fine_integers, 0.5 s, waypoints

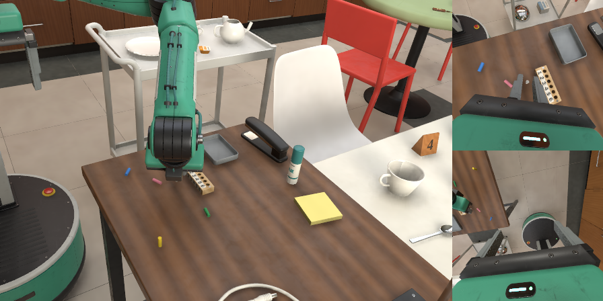R 569 104 1058, 0 0 -100, 0 -100 0, 110. L 603 405 814, -52 29 -81, 50 87 0, 21. Camera 1239 84 1386, -66 47 -58, 52 85 8
56884,10420,105788,31395,-3,-33,11000,60322,40513,81392,-6503,-24340,-2080,2096

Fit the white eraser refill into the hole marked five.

56845,10431,105789,31410,-2,-16,11000,60323,40513,80992,-6512,-24391,-2121,0
